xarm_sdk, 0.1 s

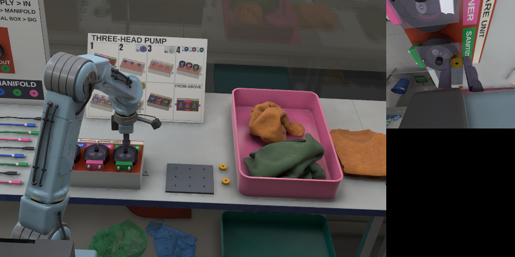R 474 -163 121, 0 0 -100, 99 12 0, 22. Camera -809 -322 1177, 79 -3 -61, 1 -100 5
arm.set_servo_cartesian([474.1, -162.5, 120.7, -179.9, -0.2, 96.8])
arm.set_gripper_position(261)

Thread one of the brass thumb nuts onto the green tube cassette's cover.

arm.set_servo_cartesian([475.0, -157.3, 119.7, -179.9, -0.2, 70.2])
arm.set_gripper_position(0)
